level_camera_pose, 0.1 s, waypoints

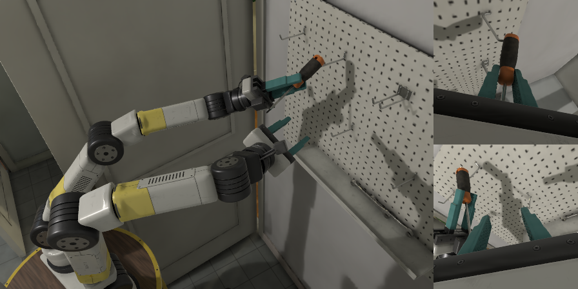R 138 647 691, 61 25 75, 61 46 -64, 55. L 168 597 828, 87 -43 -24, -48 -84 -26, 24. Camera 2135, -6 70 71, 100 9 0
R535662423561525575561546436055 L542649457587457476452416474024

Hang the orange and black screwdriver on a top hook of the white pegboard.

R534662423 L543650457587457476451417474000
